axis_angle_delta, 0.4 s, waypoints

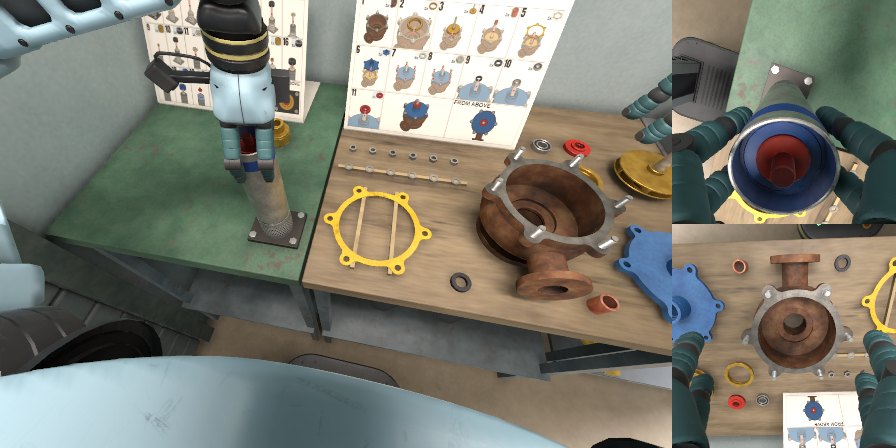R 402 -299 1120, 0 0 -100, 0 100 0, 112, tips 19 -66 131, 19 66 131, -19 66 131, -19 -66 131. L 372 185 1012, -5 12 -99, 95 33 -1, 44, tips 20 30 131, 19 -30 131, -19 -29 131, -19 30 131. Base. Camera 121 15 1287, 52 11 -85, 21 -98 0

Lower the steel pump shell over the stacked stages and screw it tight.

right position: 0.0 -0.1 0.0; rotation: 1.00 -0.01 -0.07 0.1; index: 0.0 0.0 0.0
left position: -0.2 -0.1 0.0; rotation: 0.00 -0.01 -1.00 57.6; gripper: 2.8; thumb: -0.1 -1.3 -0.3; index: 0.0 2.0 -0.5; middle: 0.0 2.0 -0.6; ring: 0.0 -2.0 -0.6
base: 0.0 0.0 0.0
